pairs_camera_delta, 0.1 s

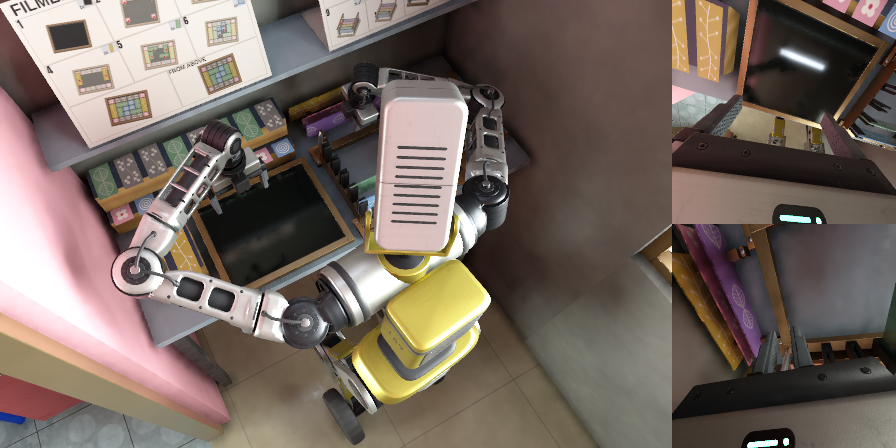R 52 -277 1390, -8 30 95, 47 85 -23, 19. L -216 -66 1158, 1 46 89, 83 -51 25, 110. Base. Camera 2049, -1 -46 -89

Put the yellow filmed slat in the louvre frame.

R: position x=-34 y=-30 z=+35 rotation rx=+4.4 ry=-2.3 rz=+1.1 | L: position x=+0 y=+0 z=+0 rotation rx=+0.0 ry=+0.1 rz=+0.0 | base forward=+0 left=+0 turn_left=+0.0
